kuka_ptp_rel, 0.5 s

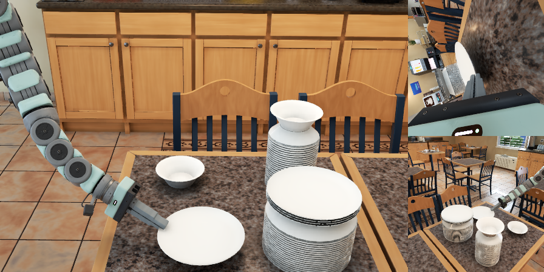R joints 66 2 -7 10 92 -11 -42, 566 -260 799, 85 -27 -45, -43 14 -89, 1. Torso joints 593. Base. Camera 677 -1238 1581, 0 88 -47, 100 1 1

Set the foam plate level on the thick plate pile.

PTP_REL {A1 -13.35, A2 -3.42, A3 0.69, A4 9.94, A5 -45.76, A6 -0.29, A7 58.87}
GRIP(0.4)
